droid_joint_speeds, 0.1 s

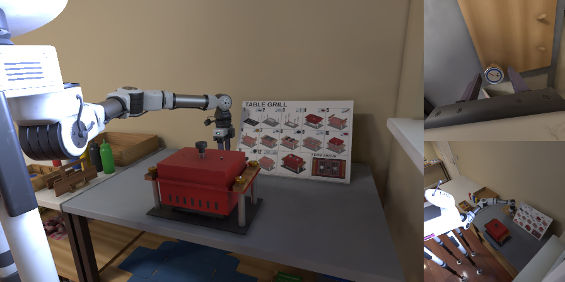R joints -36 95 101 66 81 82 46, 880 38 52, 0 0 -100, 97 24 0, 58. Torso joints 618. Base. Camera 34 -621 423, 73 63 -28, 64 -77 -6

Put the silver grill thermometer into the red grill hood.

[0.00, 0.00, 0.00, 0.00, 0.00, 0.00, 0.00, 0.84, 0.000, 0.000, 0.000, 0.00]
